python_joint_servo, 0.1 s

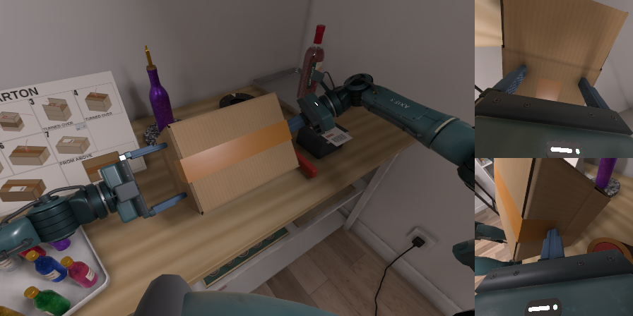R joints 60 52 -61 65 -47 76 -85, 548 -256 911, 9 87 -49, 99 -10 0, 0. L joints 55 51 -82 109 2 10 10, 472 29 915, 39 -92 -11, 63 18 75, 104. Torso joints 350. Base. Head -15 44. Camera 109 -21 1282, 70 -19 -69, -26 -97 0
right.servo_j([1.053, 0.913, -1.057, 1.138, -0.828, 1.327, -1.484])
right.gripper.move(0.000)
left.servo_j([0.953, 0.896, -1.425, 1.895, 0.041, 0.174, 0.174])
left.gripper.move(0.104)
torso.move(0.350)
base.move(0.000, 0.000, 0.000)
head.move(-0.262, 0.767)

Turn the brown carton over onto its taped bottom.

right.servo_j([1.027, 0.931, -1.054, 1.190, -0.818, 1.290, -1.468])
left.servo_j([0.866, 0.834, -1.328, 1.816, -0.088, 0.275, -0.019])
